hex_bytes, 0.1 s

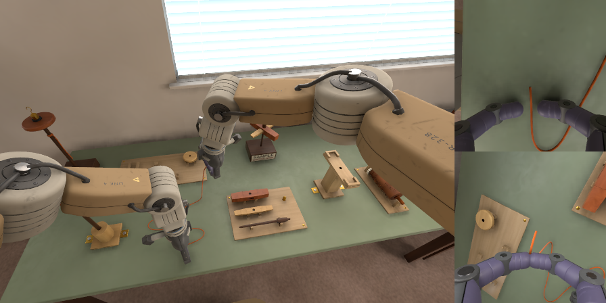R -59 504 416, -17 94 30, 47 34 -81, 0, tips 0 -6 130, 0 5 131. L -130 658 228, 0 100 0, -39 0 92, 14, tips 0 16 130, 0 -15 130. Base. Head -12 46. Camera 657, 0 72 69, 100 0 0

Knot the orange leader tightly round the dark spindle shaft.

800800800800800800FFF800800800800800800800800800800800800E718007E67FE8008207FF800800800800800
